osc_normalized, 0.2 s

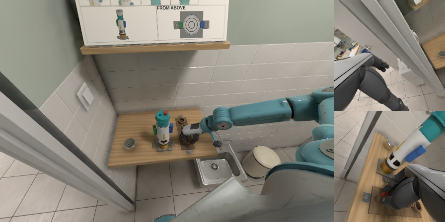R 368 -291 52, 0 0 -100, 73 68 0, 9, tips 15 31 125, 21 57 126, 4 55 125. L 284 293 508, 0 0 -100, -100 0 0, 96, tips 15 12 123, 21 -106 124, 4 -106 125. Base. Head -28 45. Camera 127 -38 604, 62 -33 -71, -47 -88 0

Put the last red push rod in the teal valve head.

[0.000, 0.000, 0.000, 0.000, 0.000, 0.000, 0.87, -0.002, 0.005, 0.006, 0.001, -0.022, 0.002, 0.000, 0.006, 0.000, 0.000, 0.000, 0.000, 0.000, 0.000, 0.000, -1.00, 0.000, 0.000, 0.000, 0.000, 0.000, 0.000, 0.000, 0.000, 0.000, 0.000, 0.000, 0.000, 0.000, 0.000]
